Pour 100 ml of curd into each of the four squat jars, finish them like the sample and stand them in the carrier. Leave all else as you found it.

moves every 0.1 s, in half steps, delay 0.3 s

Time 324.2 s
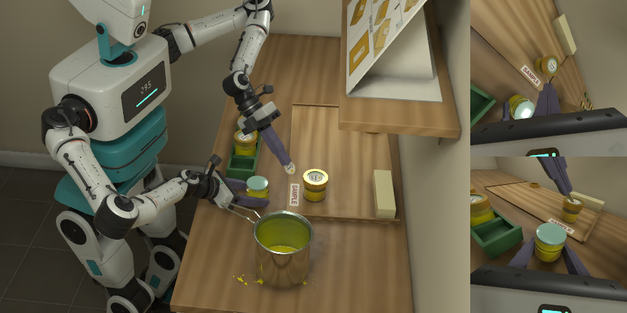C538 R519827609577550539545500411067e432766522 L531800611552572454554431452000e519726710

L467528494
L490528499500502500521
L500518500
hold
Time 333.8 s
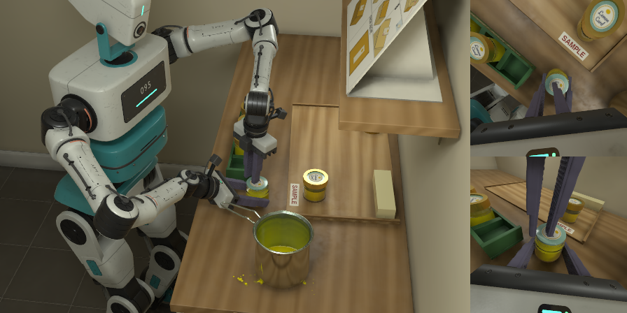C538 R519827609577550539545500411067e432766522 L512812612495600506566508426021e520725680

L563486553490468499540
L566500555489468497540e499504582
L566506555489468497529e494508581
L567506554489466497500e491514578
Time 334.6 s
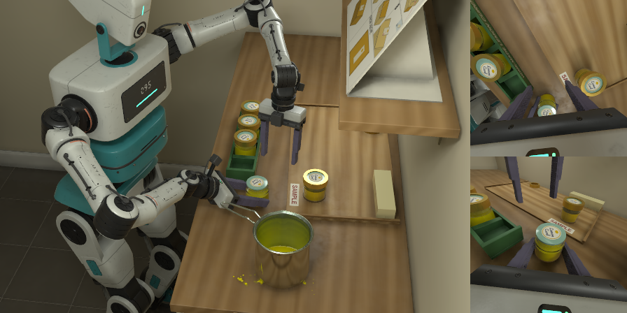C538 R519827609577550539545500411067e432766522 L536808632498599489591498460086e518726711

L567506554489466497500e481518554
L567506557489466497500e481518548
L567506557489468497500e482518541
L569506555489468497500e482520539
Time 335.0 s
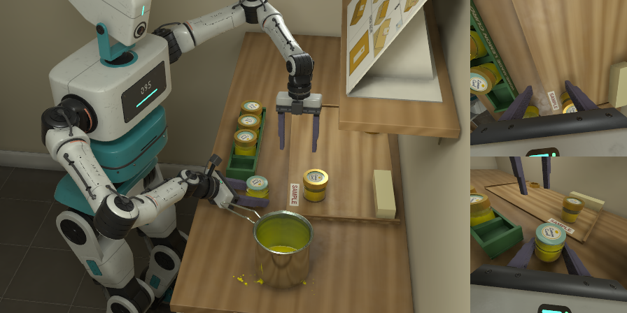C538 R519827609577550539545501411067e432765522 L553809646504598479599493488086e515730724

L569504555489466497500e484514531
L569504555487466496500
L569504555487468496500
L569506558489468497500
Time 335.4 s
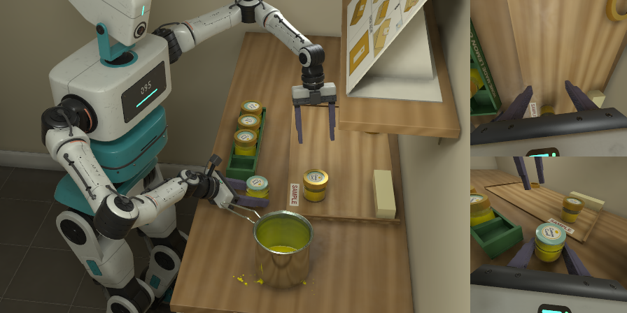C538 R519827609577550539545500411067e432766522 L566811657511596473599492511086e511734732

L570504557489466497500
L570504557489466497500
L569504558489468497500e500508503
L569504558490468496500e500504500
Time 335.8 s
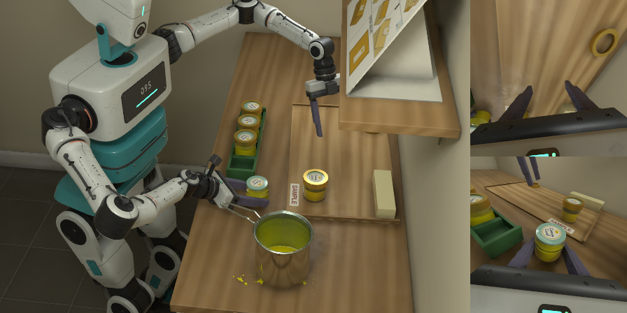C538 R519827609577550539545500411067e432766522 L584812671522592467592493539086e509738736

L570504557489466495500e503506497
L570504557487466496500
L569504558489466497500
L565504557489468497500
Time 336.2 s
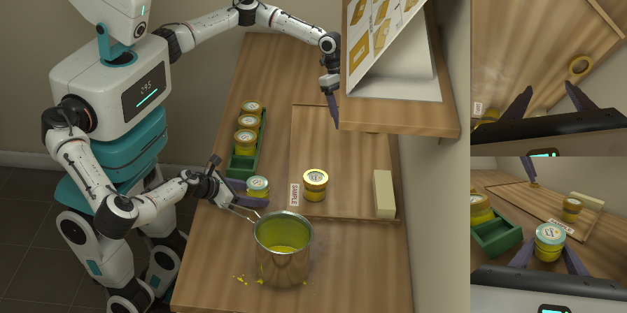C538 R519827609577550539545500411067e432766522 L597812683531589466581495559086e509740736

L552504544491476497500
L537502530494482497500
L519500515
L506500506
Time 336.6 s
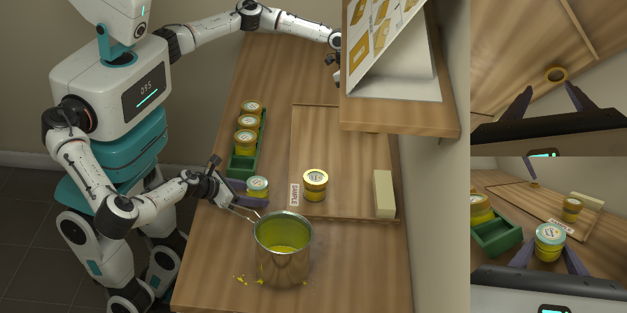C538 R519827609577550539545500411067e432766522 L611813694540585466565500576086e512743732

hold
hold
hold
hold
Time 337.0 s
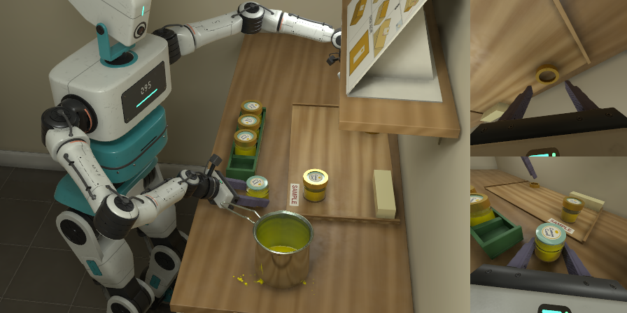C538 R519827609577550539545500411067e432766522 L614813697542585467562500579086e512744732

hold
L503516497
L507532493
L508544491
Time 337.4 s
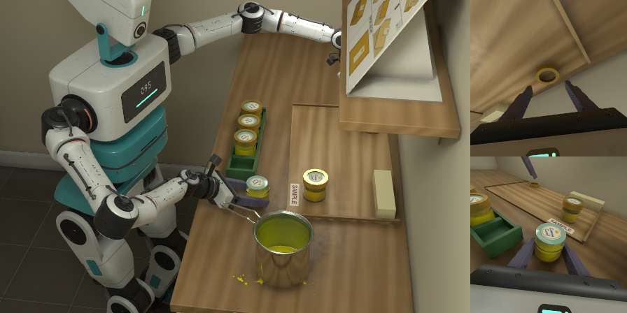C538 R519827609577550539545500411067e432766522 L614814696542585467562500579086e512744732

L508546494
L507540496
L503530497e505506489
L500516500e504498493
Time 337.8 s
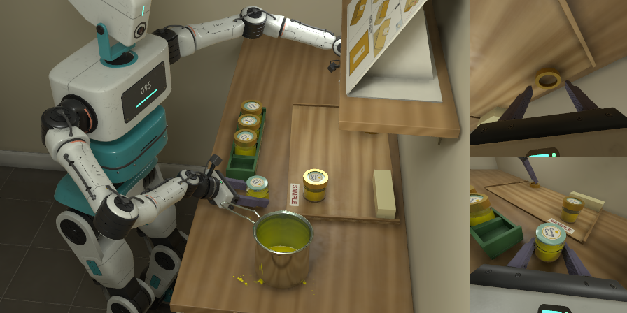C538 R519827609577550539545500411067e432766522 L615823695542585467562500578086e515748728

L501502501e503500497
hold
L500500500500500500476
hold
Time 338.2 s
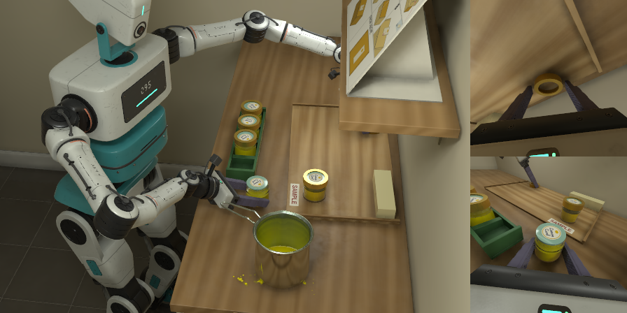C538 R519827609577550539545500411067e432765522 L616826695542585467562500578086e516749726

hold
hold
hold
hold
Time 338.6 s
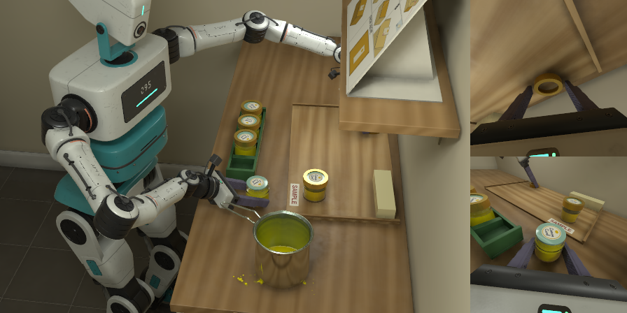C538 R519827609577550539545501411067e432765522 L616826695542585467562500578076e516749726

hold
hold
L497486497
L490472490
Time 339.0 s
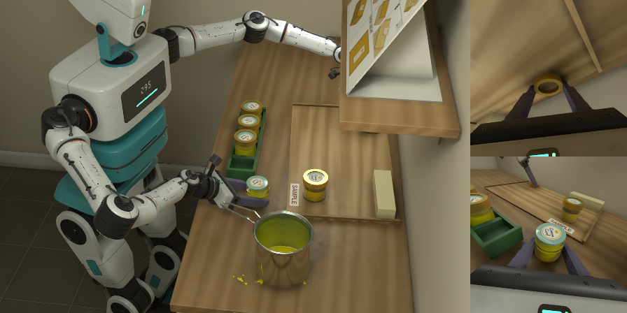C538 R519827609577550539545500411067e432765522 L616826695542585467562500578071e516749726

L464472468500504500500
L438480446500506500500
L428482436499508501500
L424484432499508501500
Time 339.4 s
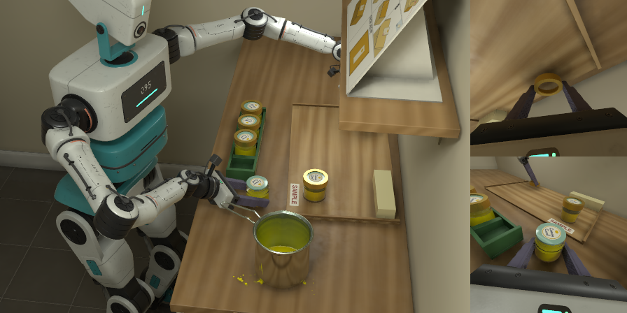C538 R519827609577550539545500411067e432765522 L610821690542585467563499577071e513746730

L422486431500508503500
L422486431500508503500
L424486432499510501500
L424484432499510501500
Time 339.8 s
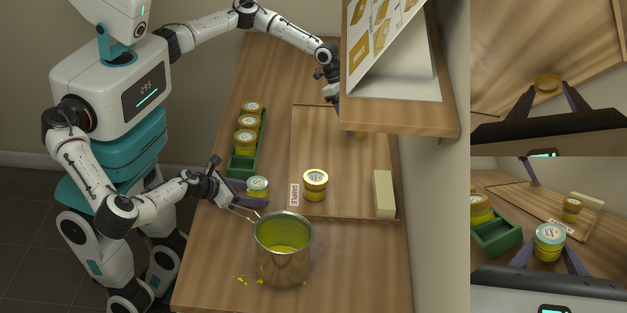C538 R519827609577550539545500411067e432765522 L596818677540585465567499574071e507742739

L424484432499508501500
L425486433500508500500
L425486433500508500500
L425484431499508501500e508486489
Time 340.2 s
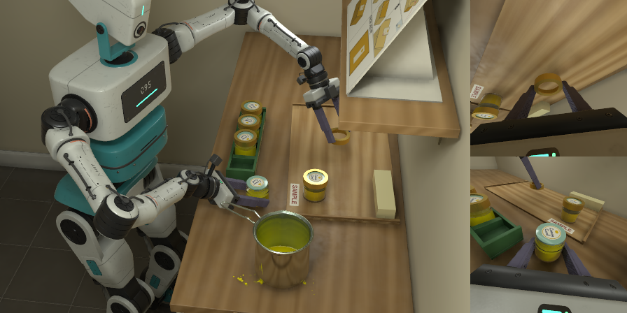C538 R519827609577550539545500411067e432765522 L579814662537585462571500570071e505741742

L425484431499508501500e512480481
L424486432500508503500
L424486432501508501500
L425486433500508500500
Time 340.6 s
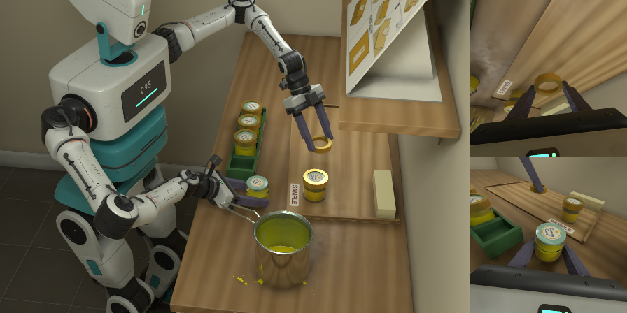C538 R519827609577550539545500411067e432765522 L560811645535585460576500565071e506738740

L425486433499508501500
L424486432499510501500e525476451
L425486433500510500500
L425484433500508500500
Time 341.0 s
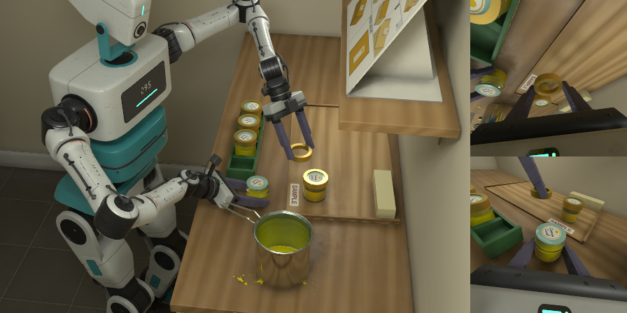C538 R519827609577550539545500411067e432766522 L543807630532585458579500561071e511735732

L424486432499508501500
L425488433499508501500e521476429
L432494440500508500500e517476428
L444502451500506500500
